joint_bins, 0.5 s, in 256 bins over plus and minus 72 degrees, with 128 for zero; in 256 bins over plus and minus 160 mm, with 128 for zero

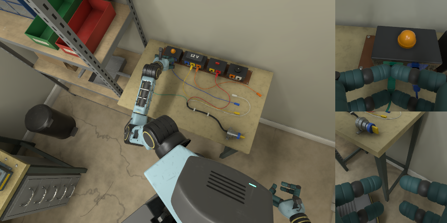R joints -57 63 22 140 94 -35 35, 315 -164 81, 35 74 -57, 91 -42 0, 18, tips 19 -17 109, 19 17 109, -19 17 109, -19 -17 109. L joints -27 22 50 109 37 -54 88, 350 635 42, 63 41 -66, 55 -83 1, 0, tips 19 6 108, 19 -7 109, -19 -8 109, -19 8 108. Torso joints 680. Base. Camera 73 74 983, 9 32 -94, 79 -61 -13

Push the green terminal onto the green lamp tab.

128 128 128 128 128 128 128 42 128 128 128 128 128 128 128 128 128 128 128 128 120 118 124 124 146 174 108 0 128 128 128 128 128 128 128 128 128 128 128 128 128 128 128 128
